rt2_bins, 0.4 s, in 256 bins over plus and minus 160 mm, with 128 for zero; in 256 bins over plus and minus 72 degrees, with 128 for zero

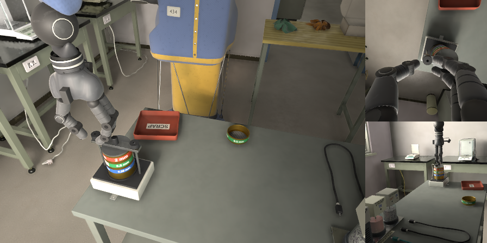R 901 -63 173, 0 0 -100, -11 99 0, 29, tips 0 -27 176, 15 25 178, -15 25 178. Base. Camera 1289 267 580, -75 -19 -63, -24 97 -1

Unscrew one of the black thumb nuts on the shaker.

0 126 124 126 128 128 67 224 128 131 128 128 131 128 128 127 128 128 128 128
